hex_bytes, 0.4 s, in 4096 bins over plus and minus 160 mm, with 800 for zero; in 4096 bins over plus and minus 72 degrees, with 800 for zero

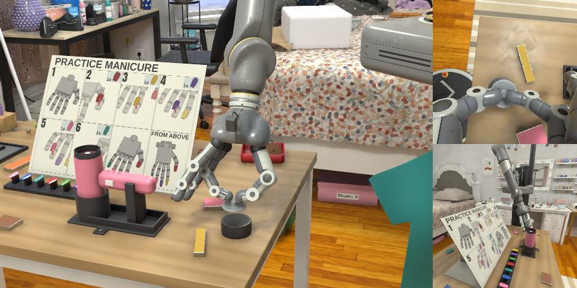R 22 489 999, -14 90 -41, -95 0 31, 4, tips 0 -16 158, 30 102 173, 0 11 160, -30 106 171. Base. Camera 558, -1 35 94, 100 2 0

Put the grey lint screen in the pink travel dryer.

98A9424A57E080084FFFF80080080080080D8018007EC7F68007D3819800800800
